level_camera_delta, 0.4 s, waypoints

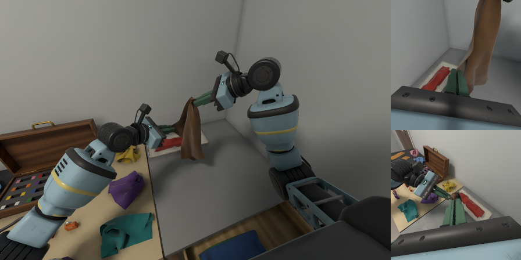R 10 217 440, -76 54 37, 26 -27 93, 2. L -96 340 454, 60 39 70, 65 28 -71, 2. Base. Head -17 37. Camera 1420, 0 60 80, 100 0 0

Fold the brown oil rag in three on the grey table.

R507515518517491485501 L481486496504490527501 B500500500 E496499
